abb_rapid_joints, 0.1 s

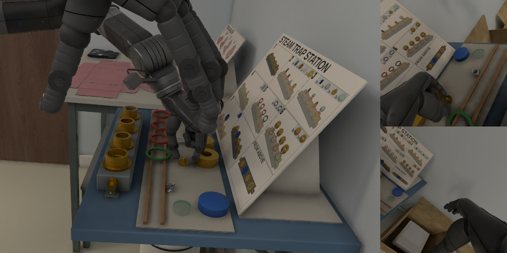R joints 106 60 -55 99 -101 104 -146, 472 -340 283, 0 0 -100, 100 0 0, 96, tips 15 -12 123, 21 106 124, 4 106 125, -13 107 122, -28 104 102. L joints 104 26 -104 88 76 -50 40, 584 37 23, -1 0 -100, -87 50 1, 11, tips 15 -29 124, 15 -65 126, 6 -44 74, -10 -40 66, -21 -39 59. Torso joints 247. Base. Camera 478 -603 386, 15 90 -41, 99 -12 11
T_ROB_R: MoveAbsJ [105.9,60.4,-54.7,99.2,-100.5,104.2,-146.4], vmax, fine, tool0;
T_ROB_R: g_MoveTo 96.0;
T_ROB_R: Set_thumb [15.0,-12.0,123.1];
T_ROB_R: Set_index [21.1,105.7,124.2];
T_ROB_R: Set_middle [4.0,106.3,125.3];
T_ROB_R: Set_ring [-12.5,106.7,121.6];
T_ROB_R: Set_little [-28.1,104.4,102.2];
T_ROB_L: MoveAbsJ [103.7,26.4,-103.9,87.8,75.8,-49.9,39.6], vmax, fine, tool0;
T_ROB_L: g_MoveTo 10.5;
T_ROB_L: Set_thumb [14.9,-28.8,124.1];
T_ROB_L: Set_index [14.9,-65.1,125.6];
T_ROB_L: Set_middle [6.4,-43.5,74.5];
T_ROB_L: Set_ring [-9.8,-40.3,66.0];
T_ROB_L: Set_little [-20.9,-39.2,59.4];
Set_torso [246.8];
Set_base [0.0,0.0,0.0];

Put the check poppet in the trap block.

T_ROB_L: MoveAbsJ [103.9,26.1,-104.1,88.1,74.4,-50.8,42.7], vmax, fine, tool0;
T_ROB_L: g_MoveTo 3.7;
T_ROB_L: Set_thumb [14.9,-32.8,124.1];
T_ROB_L: Set_index [15.9,-59.1,125.7];
T_ROB_L: Set_middle [6.2,-43.6,74.7];
T_ROB_L: Set_ring [-9.7,-40.2,65.4];
T_ROB_L: Set_little [-21.5,-38.5,59.0];
Set_base [0.1,0.0,0.0];
